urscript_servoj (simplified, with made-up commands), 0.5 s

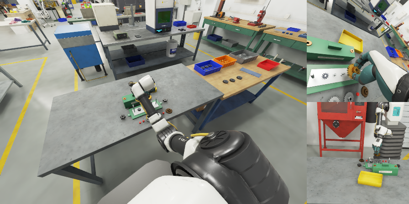R joints 27 9 90 -14 -87 35, 549 -349 156, 0 0 -100, 76 -65 0, 19, tips 16 29 124, 24 63 125, 7 63 125, -10 42 56, -22 42 51. Torso joints 457. Base. Head -36 47. Camera 57 -47 709, 55 -39 -74, -58 -81 0
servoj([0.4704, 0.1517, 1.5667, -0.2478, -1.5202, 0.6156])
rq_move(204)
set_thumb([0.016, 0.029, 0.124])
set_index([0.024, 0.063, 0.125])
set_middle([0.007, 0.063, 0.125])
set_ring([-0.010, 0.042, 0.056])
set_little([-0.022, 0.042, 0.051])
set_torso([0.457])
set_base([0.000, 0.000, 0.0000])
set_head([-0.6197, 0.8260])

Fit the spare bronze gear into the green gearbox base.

servoj([0.4694, 0.1543, 1.5705, -0.2454, -1.5229, 0.6154])
rq_move(244)
set_thumb([0.015, 0.042, 0.120])
set_index([0.023, 0.057, 0.123])
set_middle([0.006, 0.056, 0.123])
set_ring([-0.010, 0.043, 0.056])
set_little([-0.021, 0.041, 0.051])
set_base([0.047, 0.084, -0.1170])
